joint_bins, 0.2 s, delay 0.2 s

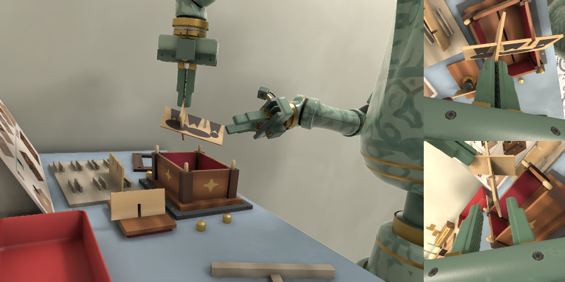R joints 21 16 -61 105 18 -20 54, 395 126 146, 49 86 -16, 62 -47 -62, 30. L joints 94 47 -99 105 115 -96 23, 463 228 191, 1 0 -100, -90 -44 -1, 3. Torso joints 376. Base. Camera 100 756 231, 48 -86 -18, -86 -50 9

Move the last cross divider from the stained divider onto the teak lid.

132 119 127 116 127 131 126 58 128 128 128 128 128 128 128 0 128 128 128 128
